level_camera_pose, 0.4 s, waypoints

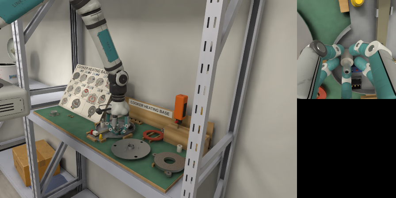R -115 406 843, 3 100 2, 21 -2 98, 26, tips 0 -20 147, 19 -6 146, 13 18 147, -12 17 147, -20 -6 147. Base. Camera 451, 2 28 96, 100 -6 0
R471601461503600502521498598026t500500500i500500500m500500500r500500500l500500500 B500500500

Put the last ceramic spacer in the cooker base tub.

R471592461503600502521498598025t500501500m499499500l500500499
